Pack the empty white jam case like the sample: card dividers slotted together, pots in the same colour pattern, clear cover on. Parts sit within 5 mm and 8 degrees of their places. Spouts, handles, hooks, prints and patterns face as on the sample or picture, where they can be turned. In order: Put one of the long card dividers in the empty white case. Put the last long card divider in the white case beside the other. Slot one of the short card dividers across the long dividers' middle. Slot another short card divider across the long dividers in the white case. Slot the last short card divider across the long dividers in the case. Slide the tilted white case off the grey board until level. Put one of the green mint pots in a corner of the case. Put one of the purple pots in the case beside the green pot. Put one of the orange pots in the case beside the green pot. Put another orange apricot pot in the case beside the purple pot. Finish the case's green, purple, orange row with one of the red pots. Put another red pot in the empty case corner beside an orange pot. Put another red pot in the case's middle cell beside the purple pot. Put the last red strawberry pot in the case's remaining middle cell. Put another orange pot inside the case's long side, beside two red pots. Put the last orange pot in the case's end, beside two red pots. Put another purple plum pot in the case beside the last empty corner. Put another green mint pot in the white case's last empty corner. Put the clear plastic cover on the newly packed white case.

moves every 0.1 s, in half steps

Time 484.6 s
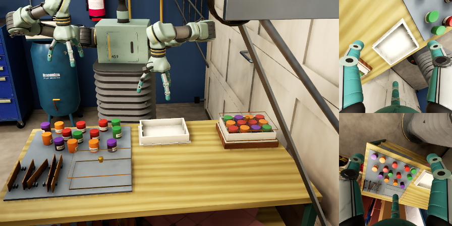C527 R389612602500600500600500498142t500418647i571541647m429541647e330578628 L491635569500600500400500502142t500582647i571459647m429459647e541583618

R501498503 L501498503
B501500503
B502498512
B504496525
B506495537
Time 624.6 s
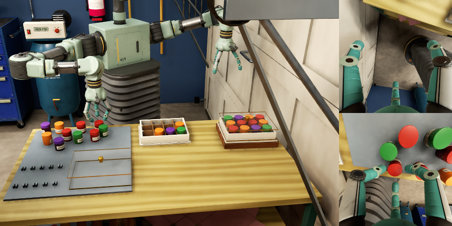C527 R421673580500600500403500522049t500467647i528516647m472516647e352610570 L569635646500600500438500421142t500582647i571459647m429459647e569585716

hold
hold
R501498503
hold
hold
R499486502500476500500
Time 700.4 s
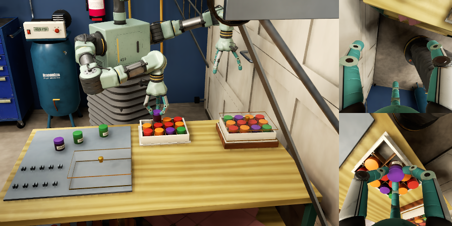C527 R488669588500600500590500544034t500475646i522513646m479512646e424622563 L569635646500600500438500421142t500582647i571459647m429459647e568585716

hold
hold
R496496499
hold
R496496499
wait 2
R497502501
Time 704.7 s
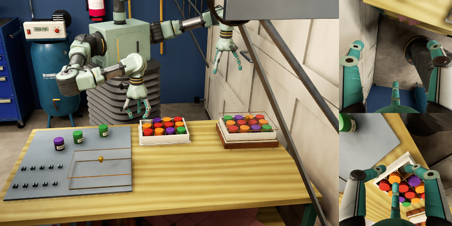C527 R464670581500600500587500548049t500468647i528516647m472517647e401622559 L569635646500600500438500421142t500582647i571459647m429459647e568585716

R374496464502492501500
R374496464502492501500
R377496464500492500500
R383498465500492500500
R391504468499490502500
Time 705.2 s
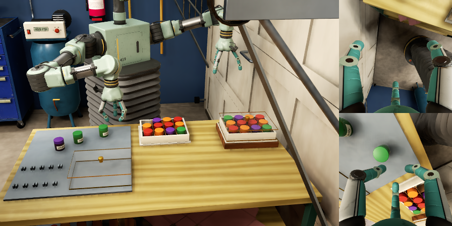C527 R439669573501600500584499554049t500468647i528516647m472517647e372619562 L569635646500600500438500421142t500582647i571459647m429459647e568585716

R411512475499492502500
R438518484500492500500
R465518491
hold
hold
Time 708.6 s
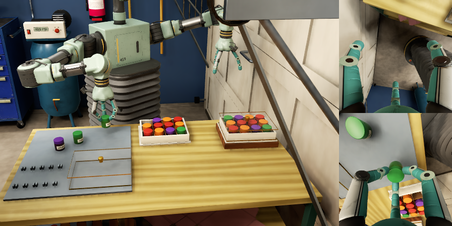C527 R432667572500600500565500576034t500476646i522513646m478513646e362616565 L569635646500600500438500421142t500582647i571459647m429459647e568585716

R558464521500426500500
R563476524500424500500
R567486527500424500500
R568492528501422498500
R568496528501422498500
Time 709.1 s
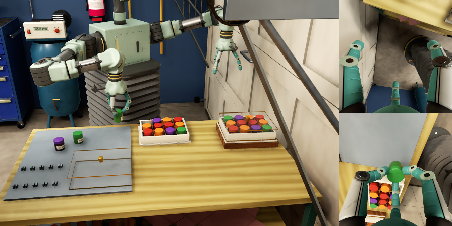C527 R446663576500600500514500599034t500476646i522513646m478513646e377613560 L569635646500600500438500421142t500582647i571459647m429459647e568585716

R568496528501424498500
R567496527500424500500
R568496528498424499500
R567496527498424499500
R568496528499424497500
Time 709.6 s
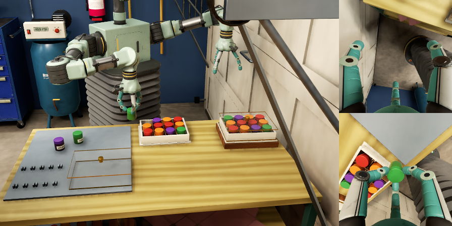C527 R461663582500600500460500592034t500476646i522513646m478513646e394610558 L569635646500600500438500421142t500582647i571459647m429459647e568585716

R567498527501424498500
R567502527500428500500
R565510525500438500500
R554520520500456500500
R534530514500474500500
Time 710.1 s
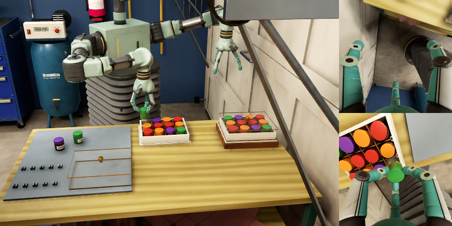C527 R474666587499600500424499565034t500476646i522513646m478513646e409608559 L570635646500600500438500421142t500582647i571459647m429459647e568585716

R514528507i487491494m513491494
hold
R497506501
hold
hold
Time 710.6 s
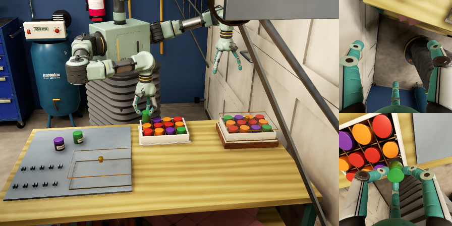C527 R476669587500600500422500562034t500476647i522513646m478513646e411610559 L569635646500600500438500421142t500582647i571459647m429459647e568585716

hold
R497502501
R497508501
R497518501
R497524501
R498532499
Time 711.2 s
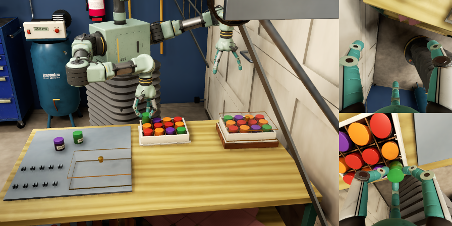C527 R476673587500600500422499562034t500476647i522513646m478513646e411612559 L570635646500600500438500421142t500582647i571459647m429459647e568585716

R497534501
R497530501
R497524501
R497516501
R497510501
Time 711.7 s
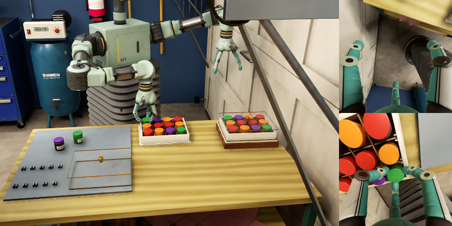C527 R476679587500600500422499563034t500476647i522513646m478513646e411616559 L570635646500600500438500421142t500582647i571459647m429459647e568585716

R499504502
hold
R499498502
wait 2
R497498501t500506498i494495498m507496498
R497500501t500499500i499500500m501500500
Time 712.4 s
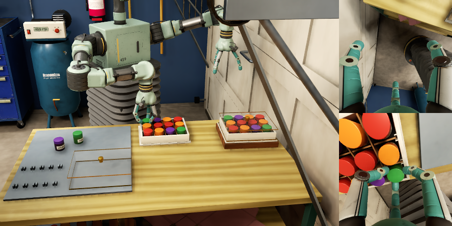C527 R476680587500600500422500563035t500475647i522513647m477513646e411617559 L570635646500600500438500421142t500582647i571459647m429459647e568585716

Rt500498500i501501500m499501500
Rt500497500i502501500m498501500
R499496502t500497500i503502500m497501500
R499490502t500497500m497501500
R499472502t500497500
R495452497t500505500i496497500m504498500
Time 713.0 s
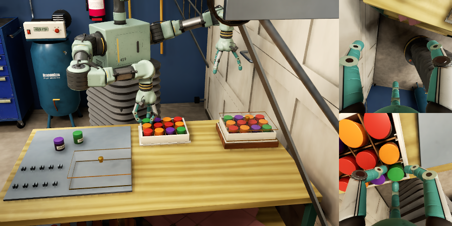C527 R476677587500600500422499563044t500470647i525515647m473515647e411616559 L570635646500600500438500421142t500582647i571459647m429459647e568585716

R487432474
R474424446i495497500m505498500
R461438412t500501500i499499500m502499500
R451458388t500504499i495497498m505497498
R445478375t500502500i498499500m503498500
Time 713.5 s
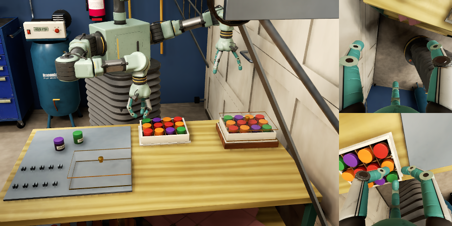C527 R469666572500600500422499563029t500477646i519511646m480512646e402607558 L569635646500600500438500421142t500582647i571459647m429459647e568585716

R444488369t500504498i495497498m504498498
R443492368t500500501i501500501m500500501
R443494368t500499501
R443494368i502501501
R443494368498500499500
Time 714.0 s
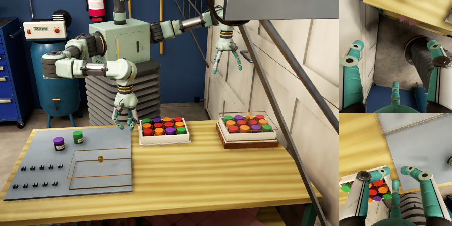C527 R458664544500600501422499563028t500478647i519511647m481511647e389604558 L569635646500600500438500421142t500582647i571459647m429459647e568585716

R443494368
R443494368
R443494368
R445494372
R446498378
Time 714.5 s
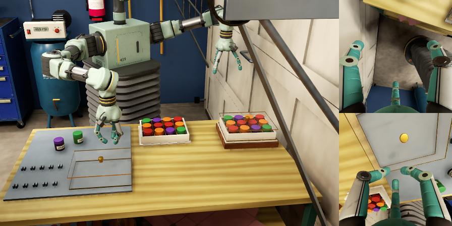C527 R446664516500600501422500563028t500478647i519511647m481511647e389603558 L569635646500600500438500421142t500582647i571459647m429459647e568585716

R451504388
R461514415
R474520446
R487516474
hold
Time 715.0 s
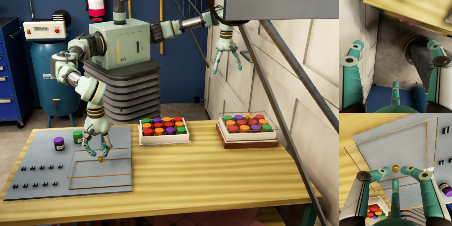C527 R440667501500600501422500563028t500478647i519511647m481511647e398605558 L569635646500600500438500421142t500582647i571459647m429459647e568585716

hold
hold
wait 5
R499506504
R499514502
R499524502
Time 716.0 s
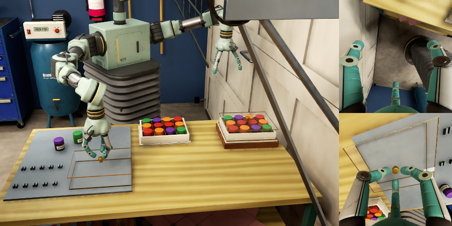C527 R440669501500600500422500563028t500478647i519511647m481511647e398606558 L569635646500600500438500421142t500582647i571459647m429459647e568585716

R499526502t500505500i496498500m504498500
R499522504t500506500i495498500m505497500
R499516504t500506500i495498500m505497500
Rt500506500i495497500m505497500
Rt500506500i495497500m505497500
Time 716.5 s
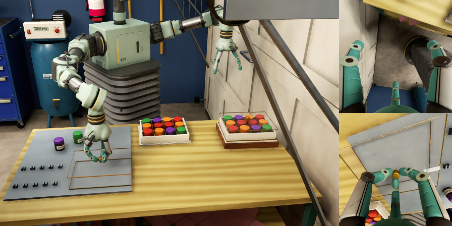C527 R440673500500600500422500563017t500484647i515509647m486508647e398609558 L569635646500600500438500421142t500582647i571459647m429459647e568585716

Rt500502499i499499499m501499499
Rt500508495i490494494m510494494
Rt500516491i480488487m520489487
Rt500521488i475485482m525485482
hold
Rt500519489m524486483
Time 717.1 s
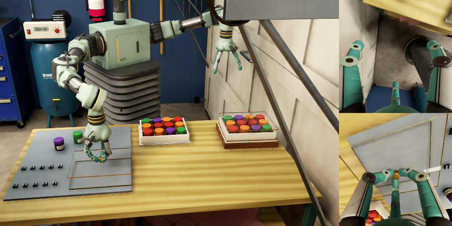C527 R440673500500600500422500563012t500487646i513508646m487507646e398609558 L569635646500600500438500421142t500582647i571459647m429459647e568585716

R498486503
R498468503
R505442511
R515416525
R532412549
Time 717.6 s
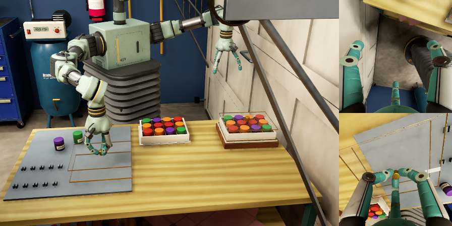C527 R441664502500600500422500563012t500487646i513508646m487507646e397605558 L569635646500600500438500421142t500582647i571459647m429459647e568585716

R550426576
R564454598
R575476610
R578488612
R580494613
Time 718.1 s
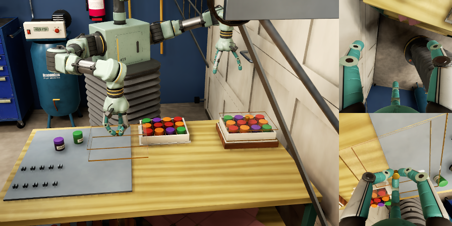C527 R456657522500600500422500563012t500487646i513508646m487507646e394599559 L569635646500600500438500421142t500582647i571459647m429459647e568585716

R580496613
R579496615
R579494615
R579496615
R579496615
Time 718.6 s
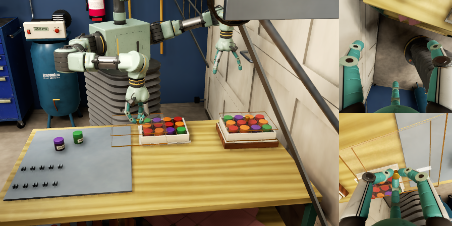C527 R473657546500600500422500563012t500487646i513508646m487507646e402599559 L569635646500600500438500421142t500582647i571459647m429459647e568585716

R580496613
R580496613
R578496612501498498500m525487483
R573504609
R569512601
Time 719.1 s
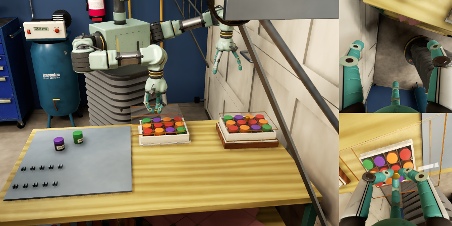C527 R490657569500600500422500562012t500487646i513508646m488507646e418600561 L570635646500600500438500421142t500582647i571459647m429459647e568585716

R553524578
R532532549
R511530522
hold
hold
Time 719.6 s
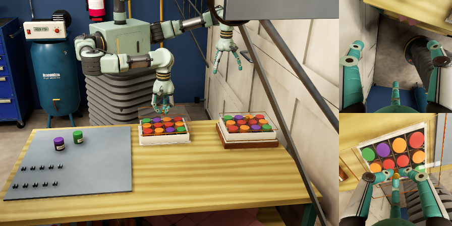C527 R496663577500600500422500562012t500487646i513507646m488507646e426604563 L570635646500600500438500421142t500582647i571459647m429459647e568585716

hold
hold
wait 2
R497498498
hold
hold
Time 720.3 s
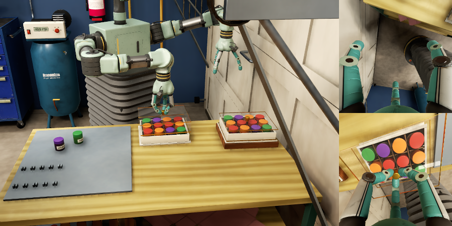C527 R496663577500600500421500562012t500487646i513507646m488507646e426604563 L570635646500600500438500421142t500582647i571459647m429459647e568585716

R496496499
hold
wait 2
R497500501500502500500
R497504501500504500500
R497506501500506500500i475487482m524487483
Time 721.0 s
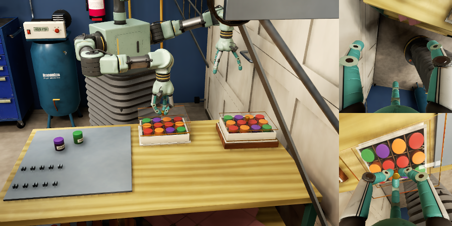C527 R495664577500600500422500563012t500487646i513508646m488507646e426604563 L570635646500600500438500421142t500582647i571459647m429459647e568585716

R497508501500506500500
R497508501
R497510501
R497514501
R497516501
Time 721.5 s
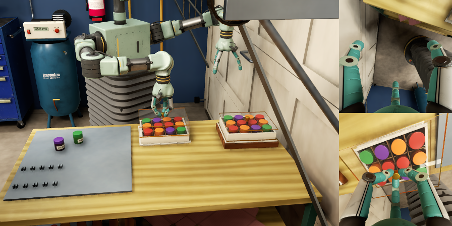C527 R495666577500600500424500565012t500487646i513508646m488507646e426606563 L570635646500600500438500421142t500582647i571459647m429459647e568585716

R497522501
R497530501
R497538501
R496544502i476485484m523486484
R496548502
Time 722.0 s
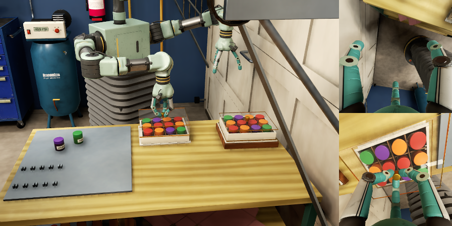C527 R496667577502600500424502565011t500488645i513509645m488508645e426607563 L569634646500600500438500421142t500582647i571459647m429459647e568585716

R494552501
R494554501
R494556501
hold
hold
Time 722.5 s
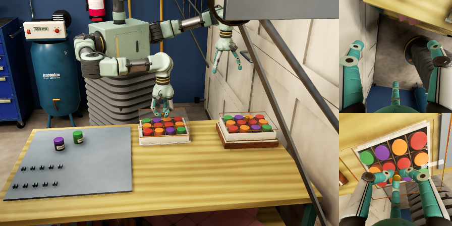C527 R496667577502600499424502565011t500489644i513509644m488508644e426608563 L569635646500600500438500421142t500582647i571459647m429459647e568585715

hold
R494550501
R494546501
R494542501
R494540501
R494536501
R494532501
R494528501
R494526501
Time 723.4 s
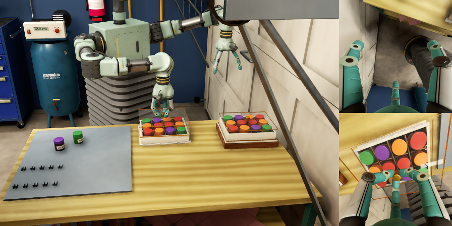C527 R496667577501600500424501565012t500489645i513509645m488508644e426607563 L569635646500600500438500421142t500582647i571459647m429459647e568585715

hold
hold
R494520501
R494514501
R494506501
R494498501
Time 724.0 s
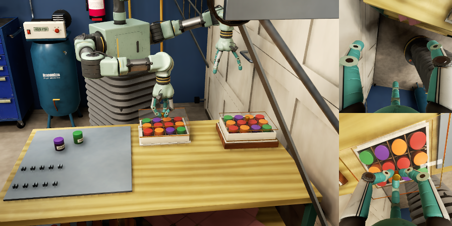C527 R496667577501600500424501565012t500488645i513509645m488507644e426607563 L570635646500600500438500421142t500582647i571459647m429459647e568585716

R496494502
R496488502
R496486502
R496484502
R496486502
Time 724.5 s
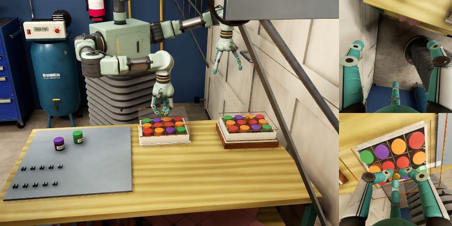C527 R495665577500600500424500565012t500487646i513508646m488507645e426605563 L570635646500600500438500421142t500582647i571459647m429459647e568585716

R497488501
hold
hold
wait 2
R499500502497500501500
R499502502497498501500
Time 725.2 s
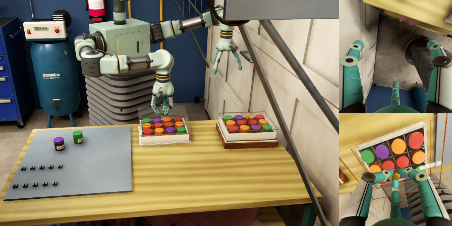C527 R495664577500600500424500565012t500487646i513508646m488507645e426605563 L570635646500600500438500421142t500582647i571459647m429459647e568585716

R499504502497498501500
R499506502e511514502
R499508502
R497510501
R497510501
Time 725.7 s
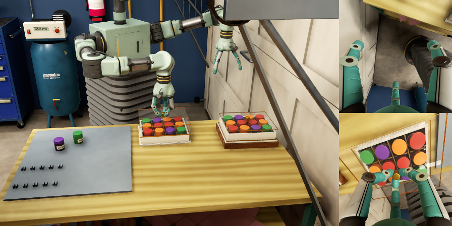C527 R496666577500600499423500564012t500487646i513508646m488507645e427606563 L570635646500600500438500421142t500582647i571459647m429459647e568585716

R497512501
R497512501
R497512501
R497510501
R497510501
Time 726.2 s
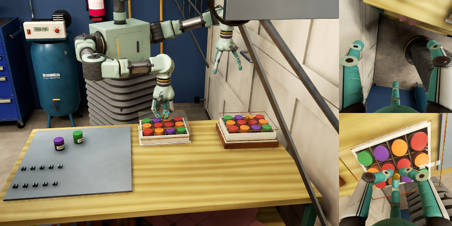C527 R496669577500600499423500564012t500487646i513508646m488507645e427609563 L570635646500600500438500421142t500582647i571459647m429459647e568585716

R497510501
R497512501
R497512501
R497512501
R497510501
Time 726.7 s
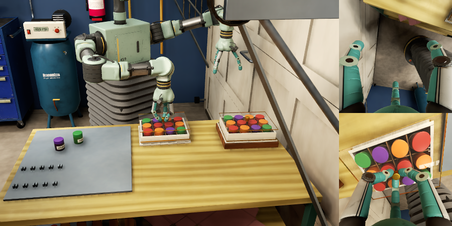C527 R496672577500600499423500564012t500487646i513508646m488507645e427611563 L570635646500600500438500421142t500582647i571459647m429459647e568585716

R497510501
R497510501
R496508502
R496504502
hold
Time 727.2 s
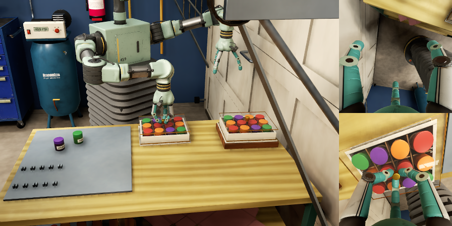C527 R496675577500600499423501564012t500487646i513508646m488507645e427612563 L570635646500600500438500421142t500582647i571459647m429459647e568585716

R497498501
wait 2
R499500502
R499504502t500515492i481489488m518490489
Rt500505498i493496497m506496497
R497502501t500499500i501500500m499500500
Rt500498500i502501500m498501500
Rt500497500i502501500m498501500
Rt500496500i503502500m497502500
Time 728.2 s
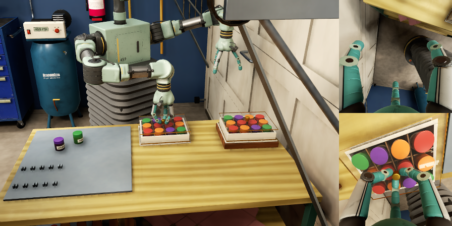C527 R496675577500600499423501564017t500484646i516509646m486508645e427612563 L570635646500600500438500421142t500582647i571459647m429459647e568585716

Rt500492500i506503500m493504501
Rt500491501i507504501m495503501
Rt500491501i505503501
Rm498502501
Rt500496500
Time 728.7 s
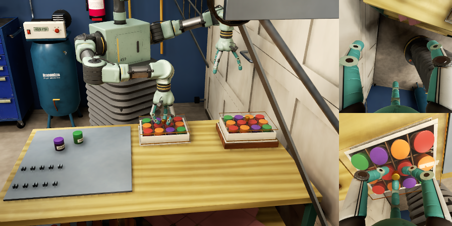C527 R496675577500600499423501564033t500474647i521512646m481511646e427612563 L570635646500600500438500421142t500582647i571459647m429459647e568585716

R497498501m499501500
Rt500504499i496497499m504498499
R497496501t500510497i490494496m509495496
R497490501t500515495i484490492m516491492
R497474501t500499501i503502501m496502501
R497454501t500490503i511507504m488507504
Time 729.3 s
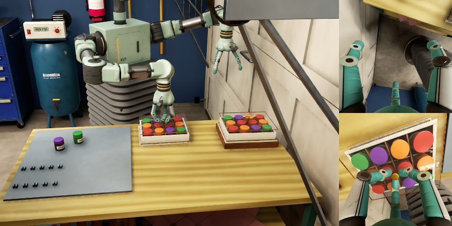C527 R496674577500600499423500564016t500482644i514507644m487507643e427612563 L570635646500600500438500421142t500582647i571459647m429459647e568585716

R498422506t500479503i521513504m477514504
R499398516t500477501i522513501m477513501
R498388530t500480500i519511500m481511500
R498394545i511506499
R498416545m495503500
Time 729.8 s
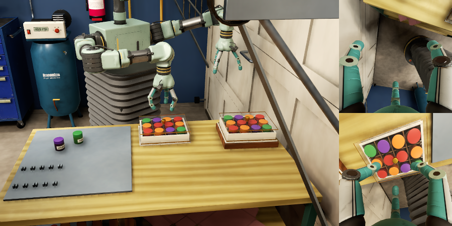C527 R496655581500600499423501564078t500453647i541523647m459523647e428599564 L570635646500600500438500421142t500582647i571459647m429459647e568585716

R497438537
R497464522
hold
hold
hold
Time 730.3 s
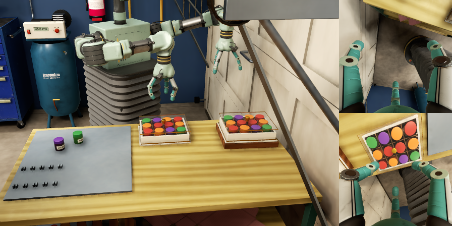C527 R496648586500600499423501564081t500452647i542524647m458524647e429594565 L570635646500600500438500421142t500582647i571459647m429459647e568585716

hold
hold
hold
hold
hold
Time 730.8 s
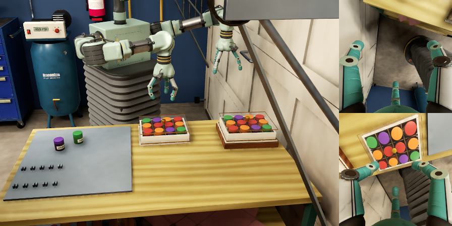C527 R496648586500600499423501564081t500452647i542524647m458524647e429594565 L570635646500600500438500421142t500582647i571459647m429459647e568585716

hold
hold
hold
hold
hold
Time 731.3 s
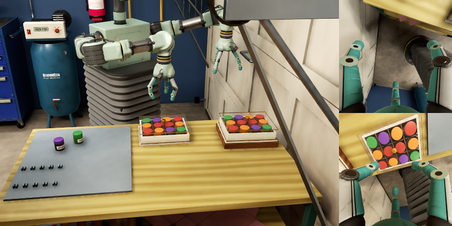C527 R496648586500600499423501564081t500452647i542524647m458524647e429594565 L570635646500600500438500421142t500582647i571459647m429459647e568585716

done
